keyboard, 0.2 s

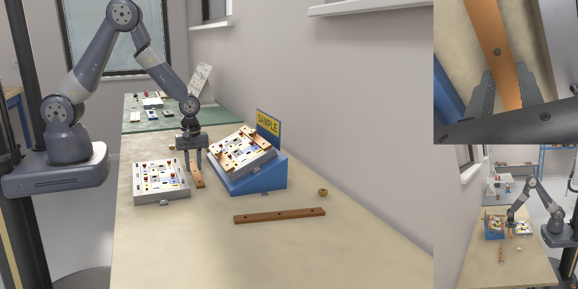R -96 444 1067, 1 100 -4, -98 1 -22, 28. Base. Camera 457, -1 32 95, 100 3 0

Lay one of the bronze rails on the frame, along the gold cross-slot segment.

> a1 r20 s1 x28
